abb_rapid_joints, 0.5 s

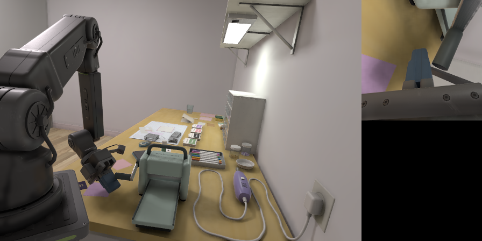R joints -61 55 113 129 -62 79, 204 179 40, 39 -72 -58, 27 -52 81, 0. Camera 48 -364 386, 55 80 -23, 83 -55 10
MoveAbsJ [-61.5,54.9,112.9,129.4,-61.6,78.8], vmax, fine, tool0;
g_MoveTo 0.0;

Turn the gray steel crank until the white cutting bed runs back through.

MoveAbsJ [-62.0,40.6,117.5,133.5,-68.3,70.7], vmax, fine, tool0;
